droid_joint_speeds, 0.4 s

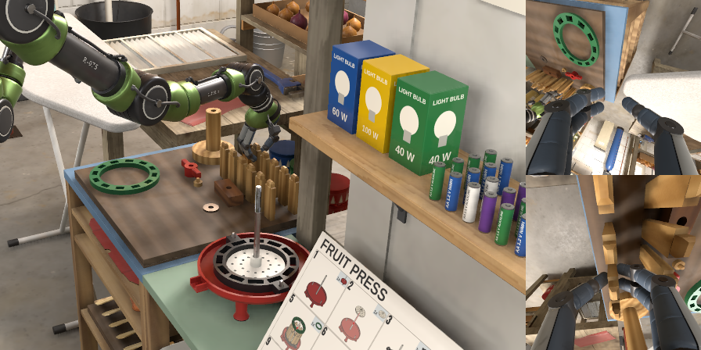R joints -27 43 44 -9 -48 -150, 701 103 896, -5 17 -98, -100 -7 3, 8, tips 0 -13 144, 12 12 146, -12 12 145. L joints 53 -7 139 0 -100 -127, 349 450 1034, 46 -26 -85, -4 95 -31, 24, tips 0 21 146, 12 -20 147, -12 -20 147. Torso joints 681. Base. Camera -115 -1528 1773, 41 79 -46, 90 -44 3

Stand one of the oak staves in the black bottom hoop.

[-0.01, -0.05, 0.51, -0.01, -0.48, 0.00, 1.00, 0.000, 0.037, -0.024, 0.000, -0.029, -0.017, 0.000, -0.031, -0.016, 0.00, 0.00, 0.00, 0.00, 0.00, 0.00, 0.81, 0.000, 0.000, 0.000, 0.000, 0.000, 0.000, 0.000, 0.000, 0.000, 0.000, 0.000, 0.000, 0.000]
